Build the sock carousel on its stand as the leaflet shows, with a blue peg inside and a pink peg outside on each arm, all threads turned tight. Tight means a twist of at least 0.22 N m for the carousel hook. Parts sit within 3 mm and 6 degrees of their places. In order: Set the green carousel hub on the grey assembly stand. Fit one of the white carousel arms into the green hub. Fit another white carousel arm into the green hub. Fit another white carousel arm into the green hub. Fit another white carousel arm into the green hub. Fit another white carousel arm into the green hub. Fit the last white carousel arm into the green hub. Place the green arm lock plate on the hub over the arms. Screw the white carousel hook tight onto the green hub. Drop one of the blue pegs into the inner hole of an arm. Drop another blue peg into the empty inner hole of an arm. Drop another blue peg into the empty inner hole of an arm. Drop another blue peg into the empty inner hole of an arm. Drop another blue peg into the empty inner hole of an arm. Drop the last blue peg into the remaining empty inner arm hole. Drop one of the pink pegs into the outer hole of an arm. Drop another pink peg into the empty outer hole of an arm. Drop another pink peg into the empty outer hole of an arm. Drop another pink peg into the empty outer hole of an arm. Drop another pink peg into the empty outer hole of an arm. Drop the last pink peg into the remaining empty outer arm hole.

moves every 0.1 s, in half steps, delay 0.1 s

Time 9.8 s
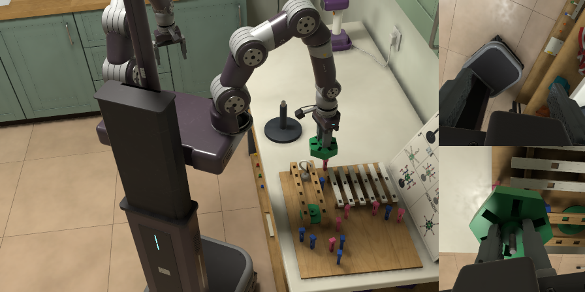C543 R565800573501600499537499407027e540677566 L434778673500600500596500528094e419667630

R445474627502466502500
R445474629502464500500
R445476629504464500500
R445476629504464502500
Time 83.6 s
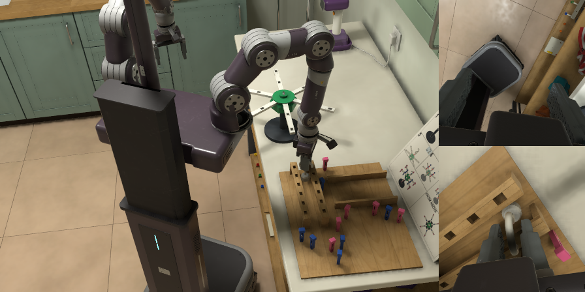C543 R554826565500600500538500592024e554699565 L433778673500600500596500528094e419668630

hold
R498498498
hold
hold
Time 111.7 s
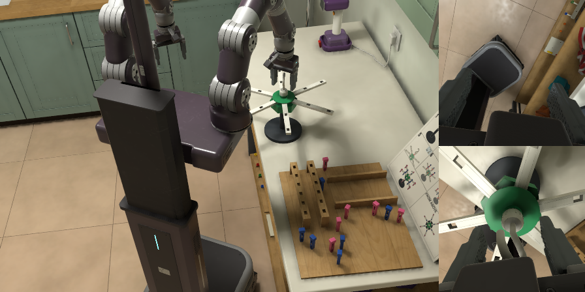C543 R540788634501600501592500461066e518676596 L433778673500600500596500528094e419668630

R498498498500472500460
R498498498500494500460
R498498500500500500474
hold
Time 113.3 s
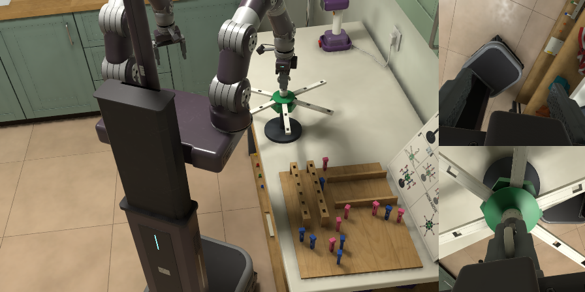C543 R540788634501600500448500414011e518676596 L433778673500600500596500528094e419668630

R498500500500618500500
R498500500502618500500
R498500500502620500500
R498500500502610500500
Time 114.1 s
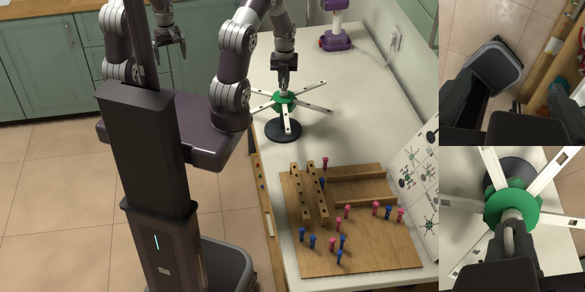C543 R540789634500600500402500520011e518676596 L433778673500600500596500528094e419668630

hold
R500500500500498500540
R498500500500498500540
R498498500502500500540
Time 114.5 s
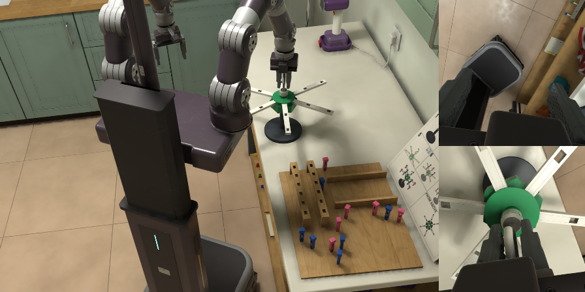C543 R540789634500600500402500520051e518676596 L433778673500600500596500528094e419668630

R498496498502500500515
hold
hold
R500498498500494500500
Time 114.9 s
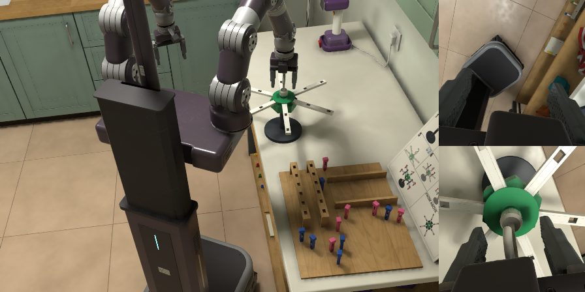C543 R540788634500600500402500520066e518676596 L433778673500600500596500528094e419668630

R500500498500470500500
R500500498500442500500
R500498498500412500500
R498498498500392500500
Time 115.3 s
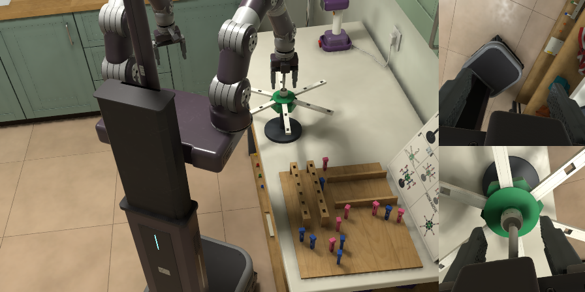C543 R540789634500600500402500481066e518676596 L433778673500600500596500528094e419668630

R498498498500382500500
R498498498500380500500
R500498500500380500500
R500498498500382500500
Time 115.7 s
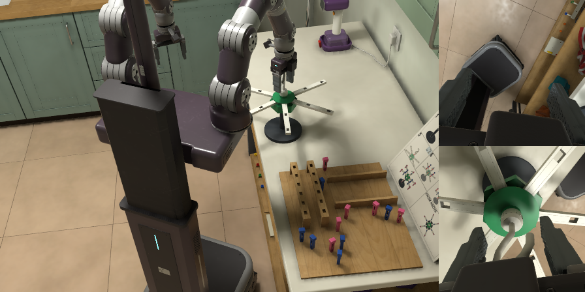C543 R540789634501600500460500408066e518676596 L433778673500600500596500528094e419668630

R500498498500382500500
R500498498500380502500
R498500498500380502500
R498500498500382500500
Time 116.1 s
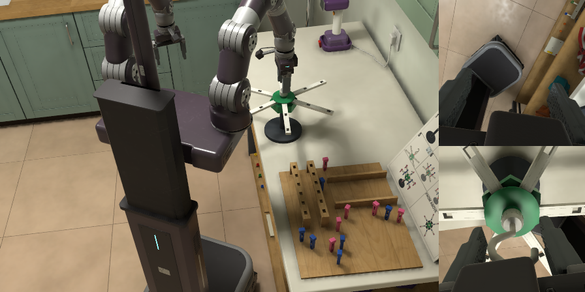C543 R540789634500600500535500406066e518676596 L433778673500600500596500528094e419668630

R498498498500382500500
R500498498500384500500
R500498498500400500500
R500498498500422500460
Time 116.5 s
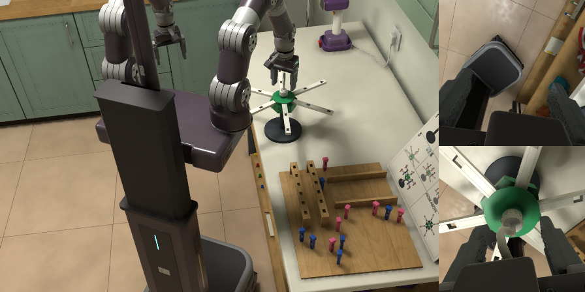C543 R540789634500600500592500461066e518676596 L433778673500600500596500528094e419668630

R498498500500456500460
R498498500500484500460
R498498498500498500474
hold
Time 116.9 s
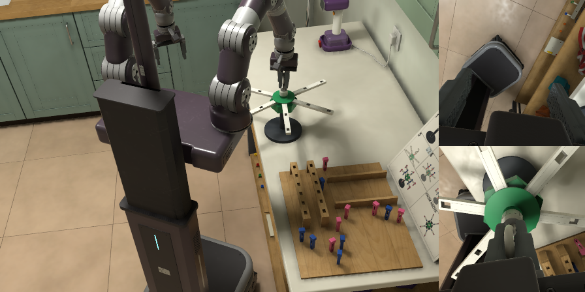C543 R540789634500600500598500480011e518676596 L433778673500600500596500528094e419668630

hold
R500498498500506500500
R500498498500530500500
R500498498500558500500
R498498498500588498500
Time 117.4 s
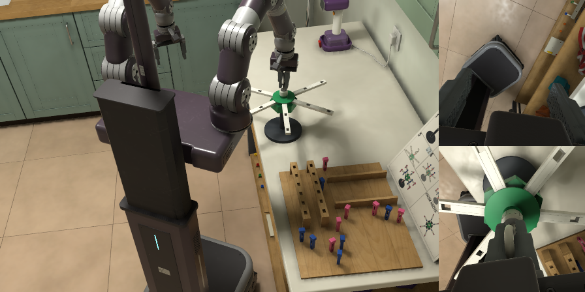C543 R540789634500600500592500460011e518676596 L433778673500600500596500528094e419668630

R498498498500608498500
R498498498500618500500
R498498498500620500500
R498498498500620500500
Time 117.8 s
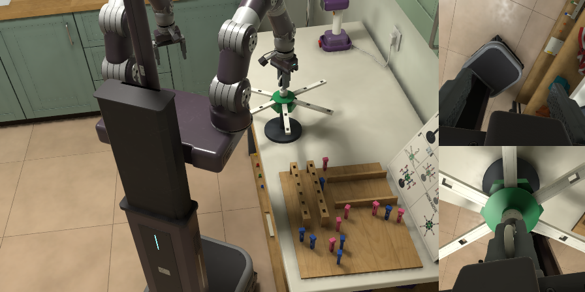C543 R540789634501600500543500410011e518676596 L433778673500600500596500528094e419668630

R498498498500620500500
R498498500500620500500
R498498500500620500500
R498498500502618500500
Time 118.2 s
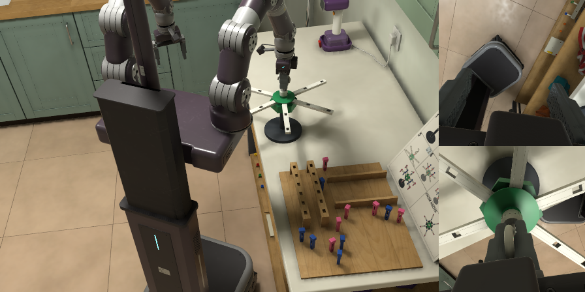C543 R540789634500600499458500409011e518676596 L433778673500600500596500528094e419668630

R498498500502618500500
R498498500500620500500
R498498500500618500500
R498498500500600500500
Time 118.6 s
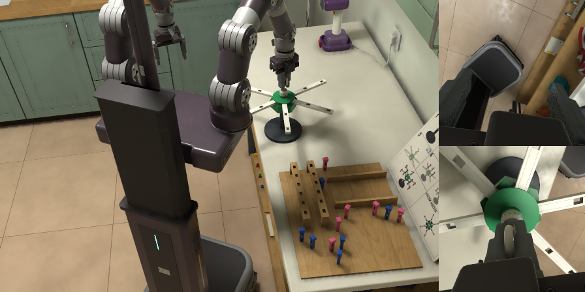C543 R540789634500600500404500473011e518676596 L433778673500600500596500528094e419668630

R498498500502578500540
R498498500502544500540
R498498500500516500540
R500498498500502500515
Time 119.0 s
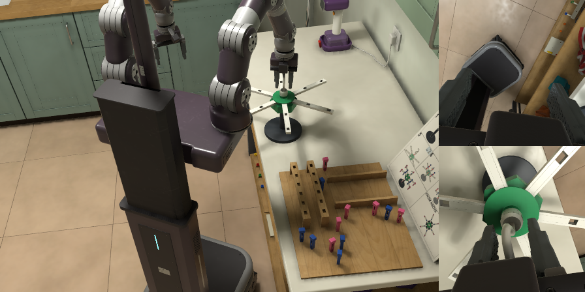C543 R540789634500600500402500520063e518676596 L433778673500600500596500528094e419668630

R500498498500496500500
R498498498500470500500
R498500498500440500500
R500500498500412500500
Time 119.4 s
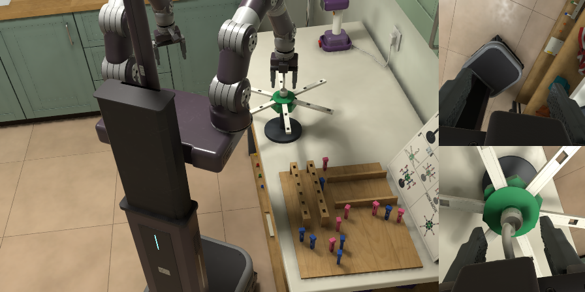C543 R540789634500600500400500506066e518676596 L433778673500600500596500528094e419668630

R500498498500392500500
R498498498500382500500
R498498498500380500500
R500498498500380500500
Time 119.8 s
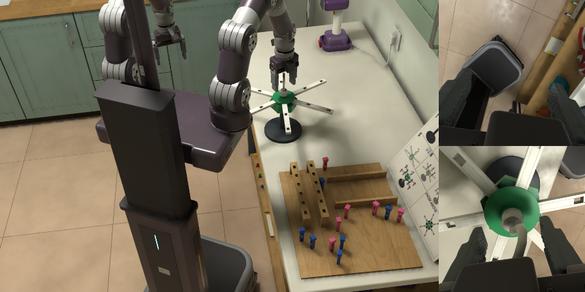C543 R540789634501600500425500434066e518676596 L433778673500600500596500528094e419668630

R500498498500382500500
R500498498500382502500
R498498498500380502500
R498498498500380500500
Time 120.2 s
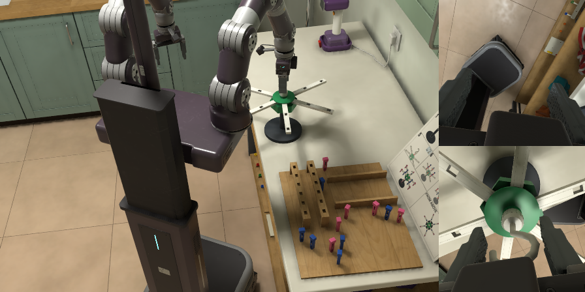C543 R540789634500600500514500401066e518676596 L433778673500600500596500528094e419668630

R498498498500382500500
R500500498500382500500
R500500498500384500500
R500498498500400500500
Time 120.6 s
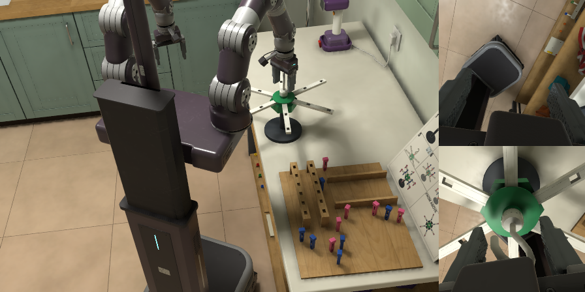C543 R540789634501600500578500437066e518677596 L433778673500600500596500528094e419668630

R498498498500422500460
R498498498500456500460
R498498498500484500460
R500498498500498500474
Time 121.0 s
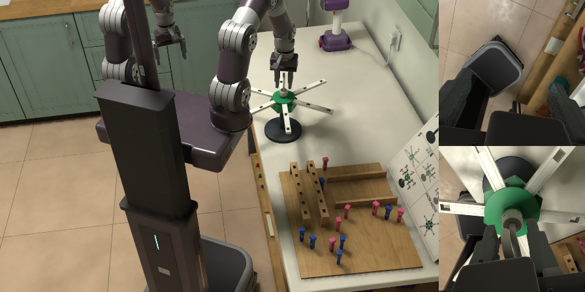C543 R540789634501600500598500480012e518676596 L433778673500600500596500528094e419668630

hold
hold
R498498498500504500500
R498498498500524500500
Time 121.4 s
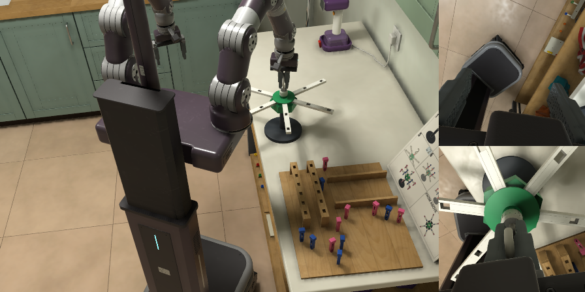C543 R540789634500600500598500479011e518676596 L433778673500600500596500528094e419668630

R498498498500548500500
R498498498500572500500
R498498498500586500500
R498498498500594500500
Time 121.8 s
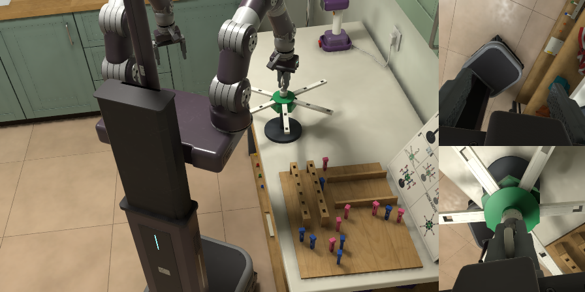C543 R540789634501600500582500443011e518676596 L433778673500600500596500528094e419668630

R498498498500594500500
R498498498500580500500
R498498500500562500500
R498498500500538500500
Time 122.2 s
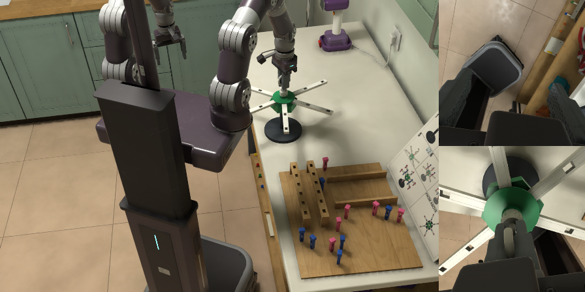C543 R540789634500600500531500405011e518677596 L433778673500600500596500528094e419668630

hold
hold
hold
R498498498500514500500
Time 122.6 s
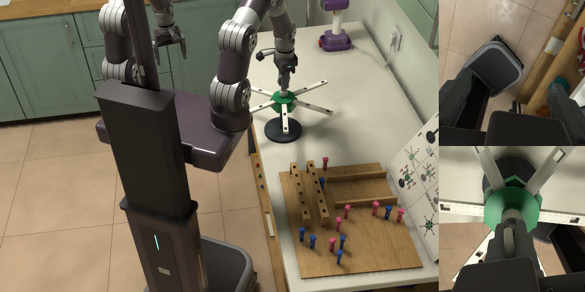C543 R540789634500600500525500403011e518677596 L433778673500600500596500528094e419668630

R498498498500524500500
R498498498500530500500
R498498500500532500500
R498498500500522500500
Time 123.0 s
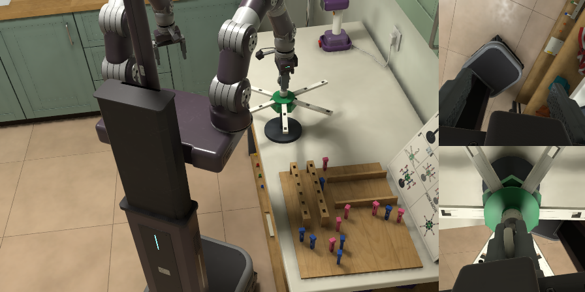C543 R540789634500600500511500401011e518677596 L433778673500600500596500528094e419668630

hold
R498498500500506500500
hold
hold
R498498498500494500500
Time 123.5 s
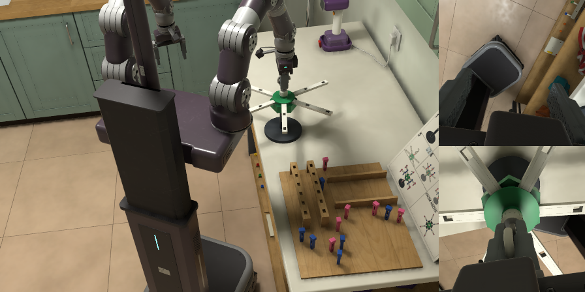C543 R540789634500600500505500400011e518677596 L433778673500600500596500528094e419668630

R498498498500486500500
R498498500500480500500
R500500500500478500500
R500500498500486500500
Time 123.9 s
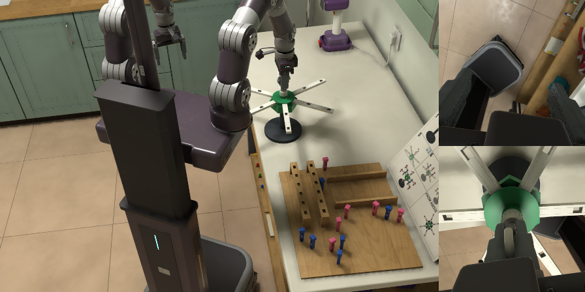C543 R540789634500600500519500402011e518677596 L433778673500600500596500528094e419668630

hold
hold
hold
R498500498500500498515
hold
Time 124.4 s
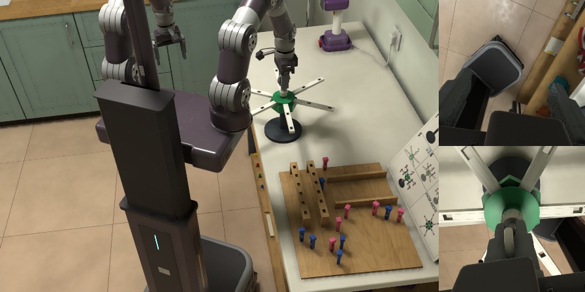C543 R540789634501600500519500402026e518677596 L433778673500600500596500528094e419668630

hold
R500498498
R500494498
R500476498
R498450498
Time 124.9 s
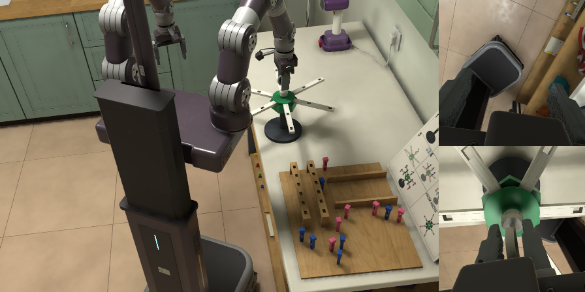C543 R540788634501600500519500402026e517676595 L433778673500600500596500528094e419668630

R500416494
R507398484498502502500
R531424446498510502500
R555468405500520500500
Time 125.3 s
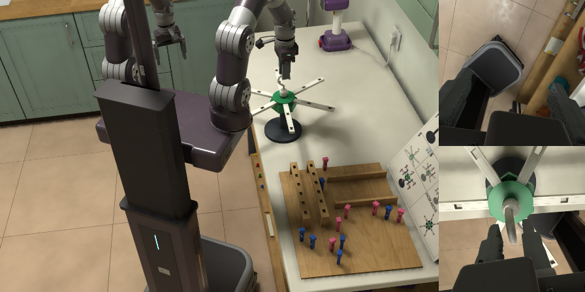C543 R543770629501600500516500401026e514666585 L433778673500600500596500528094e419668630

R569510386500524500500
R571536384498524500500
R569548386498524500500
R566550388498524500500
